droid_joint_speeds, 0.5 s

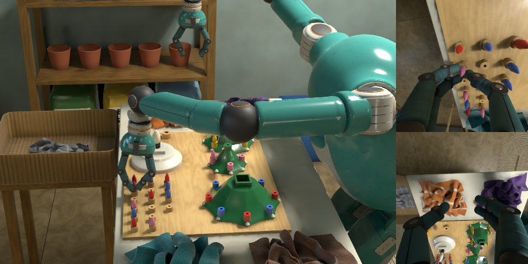R joints 117 105 -76 100 107 -98 -157, 462 -443 964, 0 0 -100, -100 -1 0, 47, tips 0 -32 145, 12 32 147, -12 31 147. L joints 116 39 -83 62 -95 86 -140, 662 118 807, 12 15 -98, -98 17 -9, 5, tips 0 13 145, 12 -11 147, -12 -6 147. Torso joints 359. Base. Camera 631 1543 1714, -9 -88 -47, -100 9 1

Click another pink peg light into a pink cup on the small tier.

[0.00, 0.00, 0.00, 0.00, 0.00, 0.00, 0.00, 0.63, 0.000, 0.000, 0.000, 0.000, 0.000, 0.000, 0.000, 0.000, 0.000, 0.12, 0.23, 0.06, 0.70, 0.04, 0.17, 0.67, 1.00, 0.000, -0.031, -0.014, 0.000, 0.028, -0.013, 0.000, 0.024, -0.011, 0.000, 0.000, 0.000, 0.000]
